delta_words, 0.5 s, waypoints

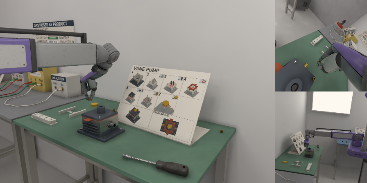R -221 271 960, 1 100 1, -89 1 45, 0, tips 15 43 122, 16 63 122, 7 34 71, -8 29 64, -17 31 56. Base. Camera 1235, 0 25 97, 100 1 0

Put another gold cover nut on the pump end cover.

R left 2 down 21 near 70 tipnear 1 ccw 38 tipleft 1t501512495i501493499m500500499r500500499l500500501 B500500500
